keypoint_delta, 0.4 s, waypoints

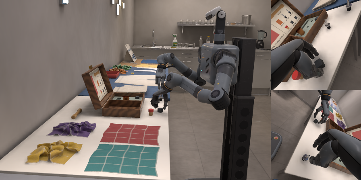R 197 463 2235, -1 100 -1, -26 -1 -97, 30, tips 17 23 123, 26 70 124, 6 70 125, -13 40 66. L 166 526 1931, 1 100 1, 78 0 -62, 44, tips 17 -16 123, 26 -77 125, 6 -77 125, -13 -40 67. Base. Camera 1415, 0 21 98, 100 -1 0

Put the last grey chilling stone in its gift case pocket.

R500500500501500504499500496t500500500i500500500m500500500r500500500 L501511500502501499494499503t500501500i500499500m500500500r500500500 B499500500
